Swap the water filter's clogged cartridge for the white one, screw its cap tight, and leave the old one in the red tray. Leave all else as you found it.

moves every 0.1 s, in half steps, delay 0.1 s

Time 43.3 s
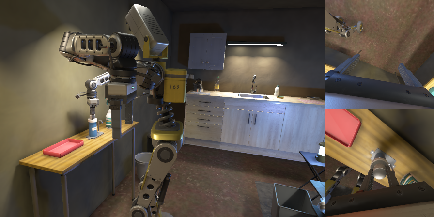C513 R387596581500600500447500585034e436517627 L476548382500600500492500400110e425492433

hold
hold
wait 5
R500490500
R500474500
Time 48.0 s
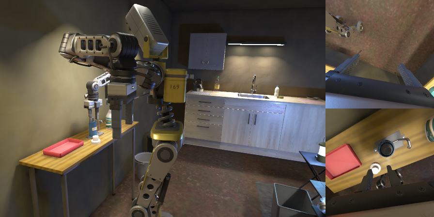C513 R392596570500600500553500585040e433515624 L476548382500600500492500400110e424492433

R478490548500536500500
R484516530500524500500
R492544515502512499497
R497546505500504500497
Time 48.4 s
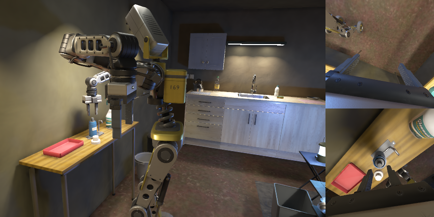C513 R387593580500600499574500567040e436514627 L476548382500600500492500400110e424493433

R498534501
R500522500
R502516499500500500463
hold
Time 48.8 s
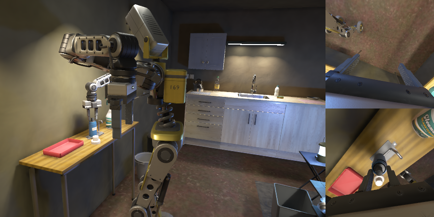C513 R386601581500600499575500566037e435518626 L476548382500600500492500400110e424493433

hold
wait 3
R500492500
R500478500
R500452500
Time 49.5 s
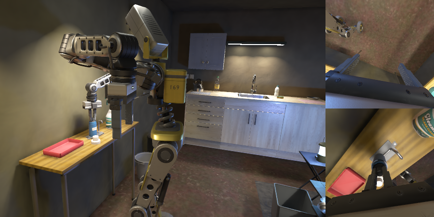C513 R386601581500600499575500566016e435519626 L476548382500600500492500400110e424493433

R499424498e504462505
R499410498e508450506
R499402498e507454505
R499386498e510456505
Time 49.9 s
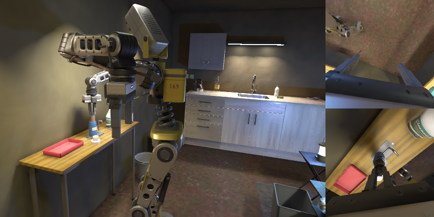C513 R386590581501600499575500566016e436513628 L476548382500600500492500400110e424492433

R499386496501502502500e506460500
R493412482501508502500e495468488
R486448465501514502500e482476473
R476518444502524499500e463496450
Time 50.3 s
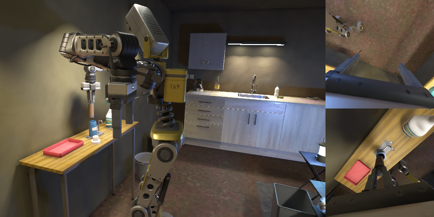C513 R385570578500600500578501563016e438505628 L476548382500600500492500400110e424492433

R467546428502534499500
R464548415500538500500
R459540409498540501500
R459542406498542501500
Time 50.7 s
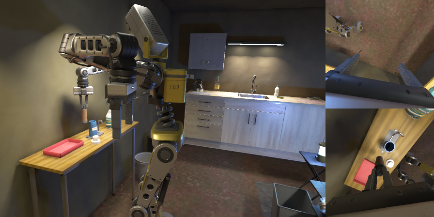C513 R378578563500600500591500542016e429507615 L476548382500600500492500400110e424493433

R460542408500542500500e461526399
R461540412500540500500
R464542421500536500500
R473548441498526501500
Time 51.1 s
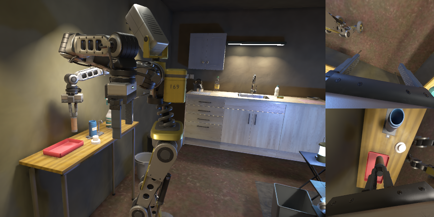C513 R370586543501600500599499513016e420513594 L476548382500600500492500400110e424492433

R483550465500516503500
R491540487501508502500
R496526495
R499512498
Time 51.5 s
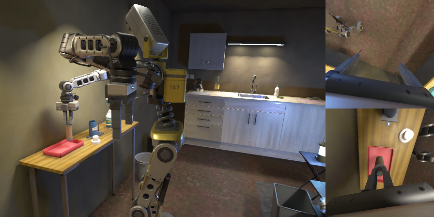C513 R366596537500600500600500502016e419521582 L476548382500600500492500400110e424492433

hold
hold
R501510502
R501522502
R500534500
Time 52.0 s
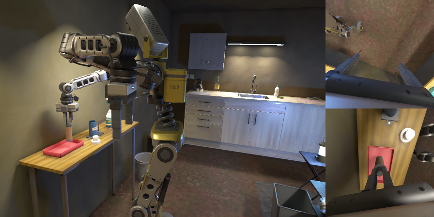C513 R366597536500600500600500502016e419523581 L476548382500600500492500400110e424492433

R500538500
R500532500
R500520500
R500508500
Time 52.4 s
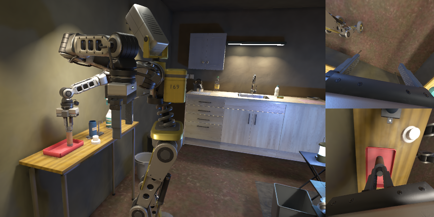C513 R366605536500600500600500502016e419527580 L476548382500600500492500400110e424492433

hold
hold
R500502500500500500513
R500500500500500500517
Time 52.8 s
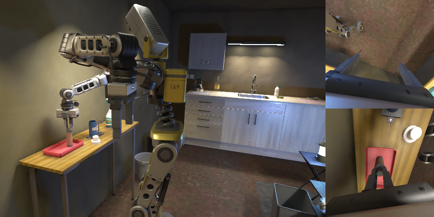C513 R366605536500600500600500502016e420528579 L476548382500600500492500400110e424492433

hold
R500498500
R500488500e500484503
R501474502
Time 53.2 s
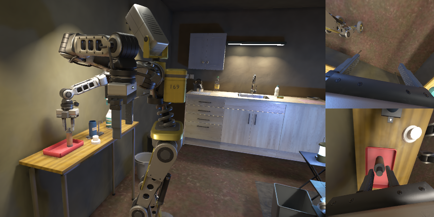C513 R366605536500600500600500502033e420528579 L476548382500600500492500400110e424492433

R505452503
R513438510
R538444526
R563462543
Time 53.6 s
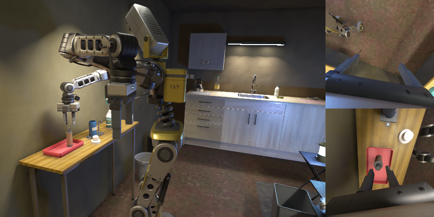C513 R368595538500600500600500502033e419521584 L476548382500600500492500400110e424492433

R582478556e521458601
R592486561499500498503e528460597
R594490567e535466594
R592490571
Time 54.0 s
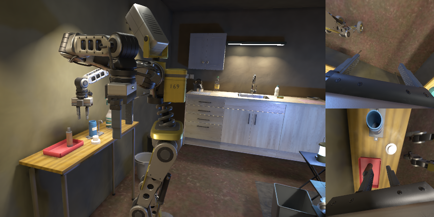C513 R386590550500600500600500503036e423512604 L476548382500600500492500400110e424492433

R588490575
R585492577
R582490580
R578490586e576488582
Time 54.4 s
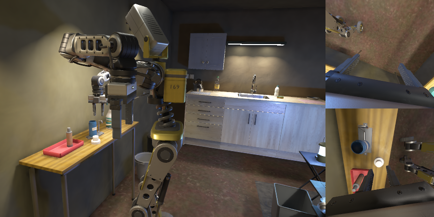C513 R404588565500600500600500502036e434508623 L476548382500600500492500400110e424492433

R574490589e586490579
R569488593502500499503
R565488597
R559490600
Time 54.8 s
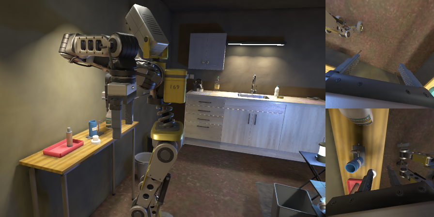C513 R420585584500600500600500502039e452506641 L476548382500600500492500400110e424493433

R553490602
R549490603
R543490608
R537490611
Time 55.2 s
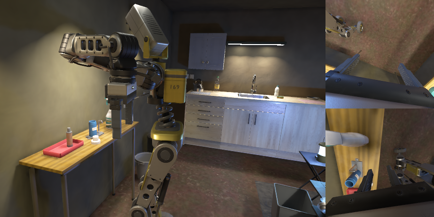C513 R431583606500600499600500502039e480513653 L476548382500600500492500400110e424493433

R529488614
R525488615502500499503
R518490616
R512490616
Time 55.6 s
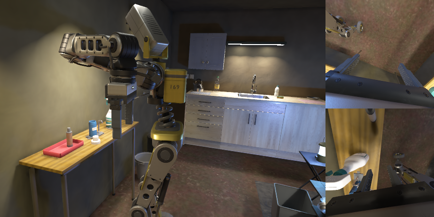C513 R437580629500600499600500502042e503522654 L476548382500600500492500400110e424493433

R506490618
R504490618
R498496615
R496506612
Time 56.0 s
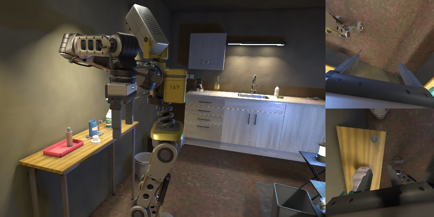C513 R438578653500600499600500502042e510524652 L476548382500600500492500400110e424493433

R494534597
R494558579
R496570551
R495566528
